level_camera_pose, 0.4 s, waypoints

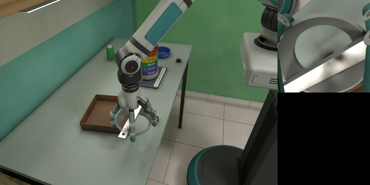R -50 545 539, 0 100 0, -94 0 34, 137, tips 0 -80 147, 91 -30 144, 45 60 146, -44 59 147, -89 -29 145. Camera 671, -4 61 79, 100 6 0
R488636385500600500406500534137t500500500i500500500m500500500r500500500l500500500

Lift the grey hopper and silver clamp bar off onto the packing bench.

R481646366500600500406500534122t501520503m492483501r506487502
